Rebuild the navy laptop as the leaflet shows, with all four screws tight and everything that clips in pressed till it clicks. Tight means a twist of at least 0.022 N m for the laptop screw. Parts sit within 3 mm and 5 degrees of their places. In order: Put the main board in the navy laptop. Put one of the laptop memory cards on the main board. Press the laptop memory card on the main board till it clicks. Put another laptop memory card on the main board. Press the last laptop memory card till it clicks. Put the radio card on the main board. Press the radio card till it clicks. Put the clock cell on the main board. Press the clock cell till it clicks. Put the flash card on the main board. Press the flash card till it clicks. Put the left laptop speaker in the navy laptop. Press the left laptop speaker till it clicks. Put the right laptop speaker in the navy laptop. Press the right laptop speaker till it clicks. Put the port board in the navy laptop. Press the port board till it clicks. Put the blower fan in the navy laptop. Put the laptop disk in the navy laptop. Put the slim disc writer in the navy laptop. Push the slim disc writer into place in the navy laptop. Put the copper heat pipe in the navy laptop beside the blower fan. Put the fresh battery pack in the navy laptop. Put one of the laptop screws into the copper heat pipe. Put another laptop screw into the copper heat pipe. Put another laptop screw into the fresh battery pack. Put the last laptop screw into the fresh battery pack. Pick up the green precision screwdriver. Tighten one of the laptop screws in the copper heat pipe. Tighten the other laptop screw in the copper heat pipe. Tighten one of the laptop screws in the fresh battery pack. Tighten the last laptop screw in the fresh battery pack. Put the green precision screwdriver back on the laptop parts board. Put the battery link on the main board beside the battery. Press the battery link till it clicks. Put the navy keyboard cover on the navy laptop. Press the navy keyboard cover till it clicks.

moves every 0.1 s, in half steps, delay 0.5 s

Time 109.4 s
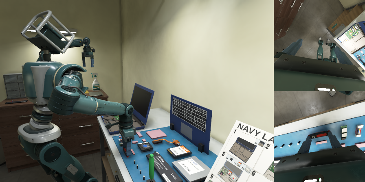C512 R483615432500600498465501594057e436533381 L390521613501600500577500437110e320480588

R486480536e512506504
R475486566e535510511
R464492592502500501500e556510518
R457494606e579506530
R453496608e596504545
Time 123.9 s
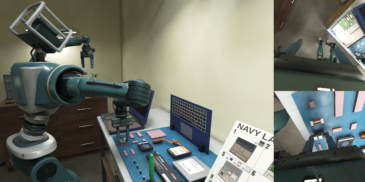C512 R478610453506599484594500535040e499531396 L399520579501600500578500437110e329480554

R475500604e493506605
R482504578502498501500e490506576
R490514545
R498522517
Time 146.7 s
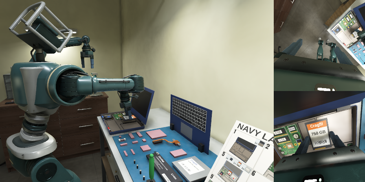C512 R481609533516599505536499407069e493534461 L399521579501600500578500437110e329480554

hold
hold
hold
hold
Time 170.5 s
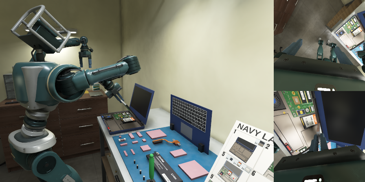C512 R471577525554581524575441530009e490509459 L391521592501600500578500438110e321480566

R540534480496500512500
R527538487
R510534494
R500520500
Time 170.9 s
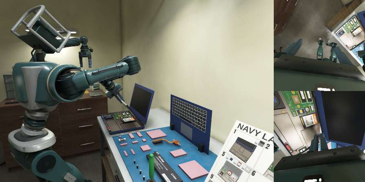C512 R474579523551583523577444530009e492510456 L391521592501600500578500438110e321480566

hold
R500500500
hold
hold
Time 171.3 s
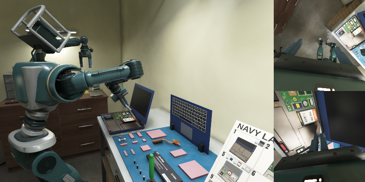C512 R480586520546586522580449531009e494515450 L391521592501600500578500438110e321480566

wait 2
R504508502
R509518505497500501500
R512526504
R509524505
R505520503
R504514502
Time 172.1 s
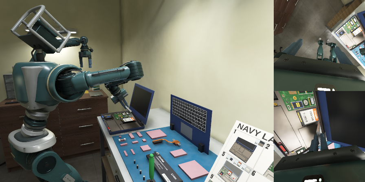C512 R480587521547586522580449531009e494516450 L391521592501600500578500438110e321480566

hold
R501506498
hold
hold
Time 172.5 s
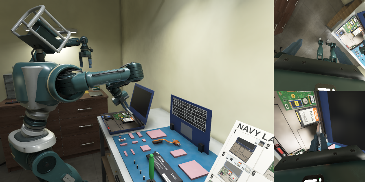C512 R482593521546586521580449532009e494518451 L391521592501600500578500438110e321480566

R501506498499498502510
R503506499499498502508
hold
R500500500
R500500500500502500523
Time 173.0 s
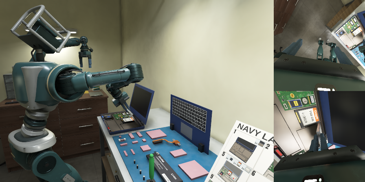C512 R482593522547586521580449532009e494519451 L391521592501600500578500438110e321480566

R502502501
R502504501500500500500
R502506501
hold
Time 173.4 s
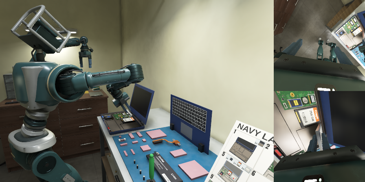C512 R482594522546586521580449533017e495519451 L391521592501600500578500438110e321480566

R502502501
R498506499499502497500
R488516496499502493500e494500524
R479530493498502490500
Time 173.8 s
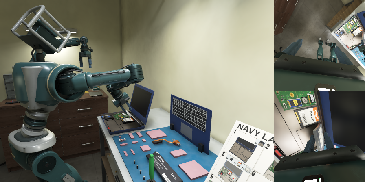C512 R482595522546586521580449532040e495519451 L391521592501600500578500438110e321480566

R471542492
R472550490
R478550491
R486544493
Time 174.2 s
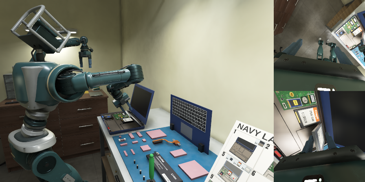C512 R482596522547586521580448532040e494520453 L391521592501600500578500438110e321480566

R493534496
R496524498
R496518500
R494518499
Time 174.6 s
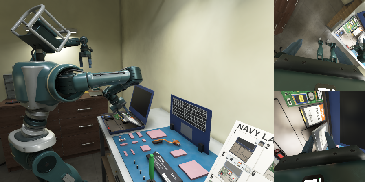C512 R477605520551584520578446532040e493525459 L391521592501600500578500438110e321480566

R490516497
R488512494
R488506494
R491504495
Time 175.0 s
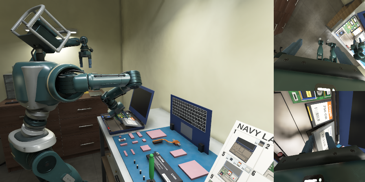C512 R475611519551584520578446532040e492529461 L391521592501600500578500438110e321480566

hold
R498500499
hold
hold
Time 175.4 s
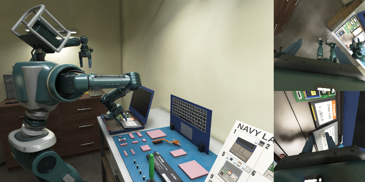C512 R473614518551584520578446531040e492531462 L391521592501600500578500438110e321480566

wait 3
R500488500
R500478500
R505470498
R512472495e506476485 Le501500498
R530482491
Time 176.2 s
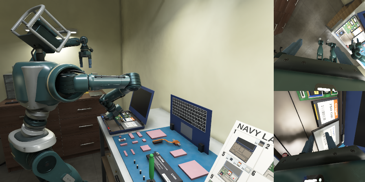C512 R472615518551584520578446532040e492531462 L391521592501600500578500438110e321480566

R544494485
R556500479
R556500479
R547500484
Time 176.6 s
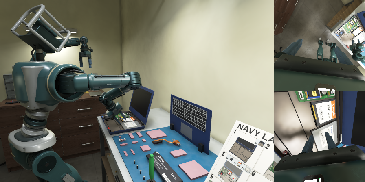C512 R473610517551584520578446532040e493528460 L391521592501600500578500438110e321480566

R533500488
R517500493
R505500498
hold
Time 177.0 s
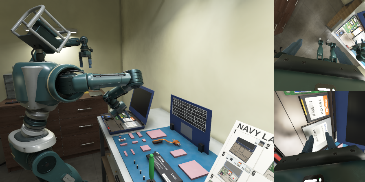C512 R482609514551584520578446532040e495526450 L391521592501600500578500438110e321480566

hold
hold
R500508500502502501500
R500516500
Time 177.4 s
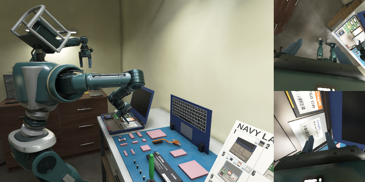C512 R488609512550584520578446532040e496525446 L391521592501600500578500438110e321480566

R502518501
R500514500
R500508500
hold
hold
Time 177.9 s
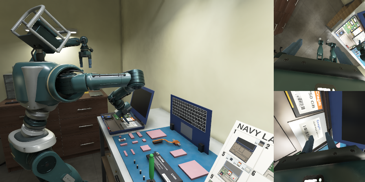C512 R488610512550584520578446531040e496526447 L391521592501600500578500438110e321480566

hold
R500502500
R500504500
R496504503
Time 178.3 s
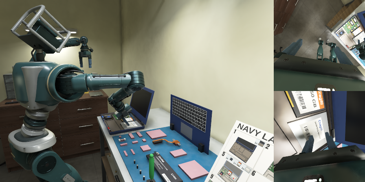C512 R488612512550584520578446531040e496527447 L391521592501600500578500438110e321480566

R494506503e497494514
Re500498509
R495504502 Le500502500
R495498502
R495492502
R498486504
R500484500
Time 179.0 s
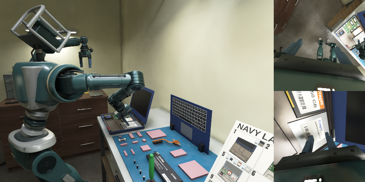C512 R487612512551584520578445530039e496527449 L391520591501600501578500438110e321479566

hold
R500496500
Re499490506
hold
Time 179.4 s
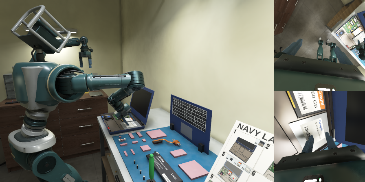C512 R487611512551584520578446531040e496527448 L391521592501600500578500438110e321480566

hold
hold
hold
hold
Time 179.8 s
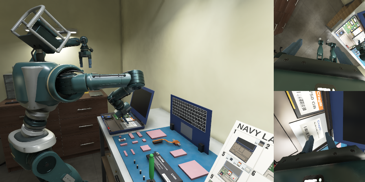C512 R487609512550584520578446531040e496526447 L391521592501600500578500438110e321480566

hold
R501498498
R502498496
R502500496
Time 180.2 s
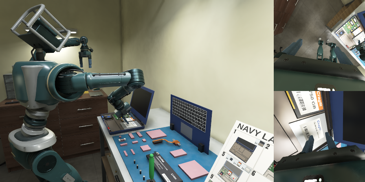C512 R487609512550584520578446531040e496525448 L391521592501600500578500438110e321479566

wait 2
R501508498
R501516498498500499500
R500518500
R499514502
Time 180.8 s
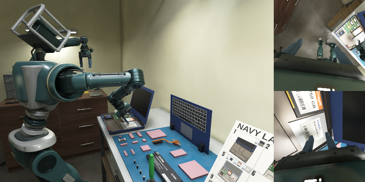C512 R487609512550584520578446531040e496525447 L391521592501600500578500438110e321479566

R500508500
hold
hold
hold
hold
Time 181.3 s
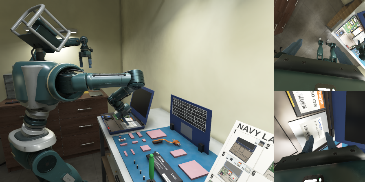C512 R487612512551584519578446531040e496527448 L391521592501600500578500438110e321479566

R505504503499500502500
R508506506496500503500
R508506506
R503502504499498502500
R502494501
R500488500
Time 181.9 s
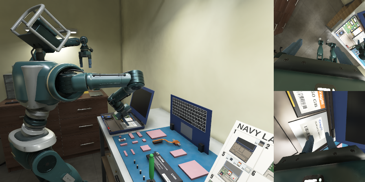C512 R487612512551584520578446531040e496526448 L391521592501600500578500438110e321479566

R500482500
R500482500
hold
hold
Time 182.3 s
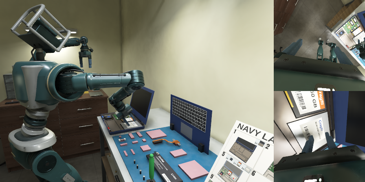C512 R488613513549585518579448532040e496526448 L391521592501600500578500438110e321479566

hold
R500500500
hold
hold
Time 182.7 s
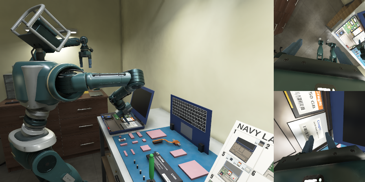C512 R488609513549585519579447532040e496525447 L391521592501600500578500438110e321479566

hold
R501486498
R505472496
R515472483498500504500
R529484466495498509500
R553496442494496515500e504502401
R570502421492496520482e497508379
R581504409491496522500
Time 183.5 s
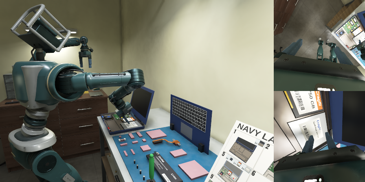C512 R488607512549585519579447532040e496523446 L391521592501600500578500438110e321479566

R581502409491494522500
R582502407490494524500e475518401
R580502406488494523500
R581502405488494523500
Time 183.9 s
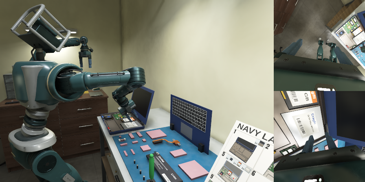C512 R496605504542589517582455535040e496523427 L391521592501600500578500438110e321479566

R579502408489492521500
R579504408489492521500
R576504409489494521500
R566504424490496520500
